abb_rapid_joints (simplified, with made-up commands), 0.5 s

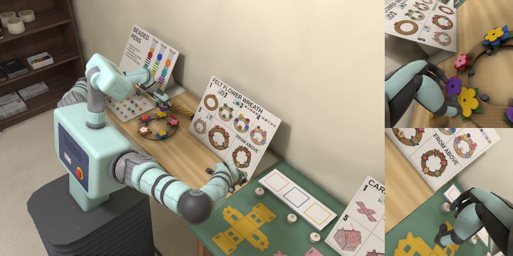R joints 76 118 -83 133 75 -38 57, 423 -385 112, 1 0 -100, 99 10 1, 21, tips 13 16 91, 14 63 91, 5 37 62. L joints 45 63 -29 100 109 -73 -9, 535 240 54, 2 -4 -100, -49 87 -5, 16, tips 14 -18 90, 14 -57 91, 5 -37 59. Torso joints 174. Base. Camera -312 -992 1253, 48 57 -66, 77 -64 0
T_ROB_R: MoveAbsJ [76.0,118.0,-83.2,133.2,74.8,-37.9,57.3], v10, fine, tool0;
T_ROB_R: g_MoveTo 20.9;
T_ROB_R: Set_thumb [13.3,16.1,90.8];
T_ROB_R: Set_index [13.5,62.7,91.5];
T_ROB_R: Set_middle [5.1,36.5,62.3];
T_ROB_L: MoveAbsJ [45.2,63.4,-28.7,99.5,109.4,-73.3,-9.5], v10, fine, tool0;
T_ROB_L: g_MoveTo 15.9;
T_ROB_L: Set_thumb [13.6,-18.3,90.3];
T_ROB_L: Set_index [14.2,-57.1,91.5];
T_ROB_L: Set_middle [5.4,-36.5,59.4];
Set_torso [174.3];
Set_base [0.0,0.0,0.0];

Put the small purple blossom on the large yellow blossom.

T_ROB_R: MoveAbsJ [76.0,117.9,-83.2,133.2,74.8,-37.9,57.4], v10, fine, tool0;
T_ROB_R: g_MoveTo 20.8;
T_ROB_R: Set_thumb [13.4,15.6,90.6];
T_ROB_R: Set_index [13.7,62.7,91.5];
T_ROB_R: Set_middle [5.1,36.6,61.9];
T_ROB_L: MoveAbsJ [44.4,64.6,-27.8,98.1,111.5,-73.9,-11.6], v40, fine, tool0;
T_ROB_L: g_MoveTo 14.8;
T_ROB_L: Set_thumb [13.5,-18.8,90.1];
T_ROB_L: Set_index [14.1,-56.2,90.9];
T_ROB_L: Set_middle [5.4,-36.5,60.1];
Set_base [0.0,-0.2,0.0];
